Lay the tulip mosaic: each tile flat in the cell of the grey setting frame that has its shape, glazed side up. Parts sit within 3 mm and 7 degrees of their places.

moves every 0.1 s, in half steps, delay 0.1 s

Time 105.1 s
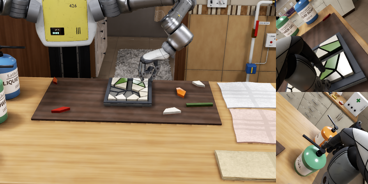C525 R371600607500600500514500401104t509490633i525612635m507613635r489613631e297588665 L514665634486599500599514510009t516467634i517431635m507453578r489457570e558596716

L530480480499472498500t500502500i500498500m500500502r500500501
L559482458500446496500e502484512
L585488437501424493500e500480513
L596490429503414492500t500501500e498482505
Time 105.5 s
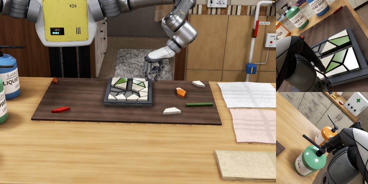C525 R371600607500600500514500401104t509490633i525612635m507613635r489613631e297587665 L521663629488599497594512531011t515469634i517430635m507453580r489457571e558594719

L597494426503412494500i499500500e494484497
L598496424503410494500e488482481
L598500424504410491500e480478466
L596502425505412493500e468476449
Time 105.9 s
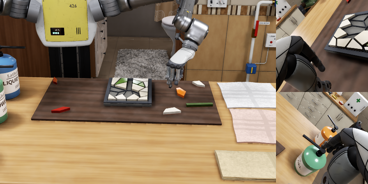C525 R371600607500600500514500401104t509490633i525612635m507613635r489613631e297588665 L543662613495600497556506583012t515469634i516430635m507453580r489457571e557590718

L591508427503416494500e460482433
L569516443502436495500e463492438
L543522466500460496500
L522516486500480496500
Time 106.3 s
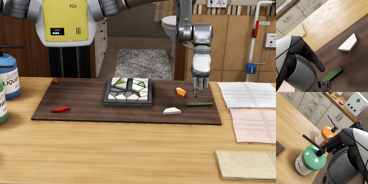C525 R371600607500600500514500401104t509490633i525612635m507613635r489613631e297588665 L562664598498600500502500600012t515469634i516430635m507453580r489457571e550586707

L505504497498492496500
hold
hold
hold
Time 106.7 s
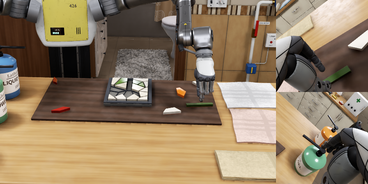C525 R371600607500600500514500401104t509490633i525612635m507613635r489613631e297587665 L565667597499600500492500600012t515469634i516430635m507453580r489457571e549586704

hold
L498500501
hold
hold
